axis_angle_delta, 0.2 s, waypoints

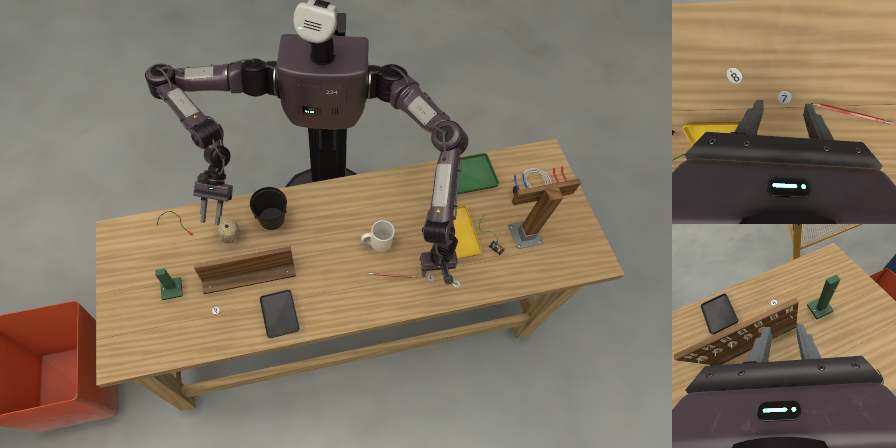R 527 -333 224, 76 -11 -64, -14 -99 0, 36. L 595 403 54, 0 0 -100, 14 -99 0, 58. Base. Camera 1320 113 1729, -47 -3 -88, -6 100 0

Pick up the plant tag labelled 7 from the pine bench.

right position: 0.0 0.0 0.0
left position: -0.1 0.0 -0.3; rotation: -0.01 -0.95 0.31 0.1; gripper: 5.4
base: 0.0 0.0 0.0
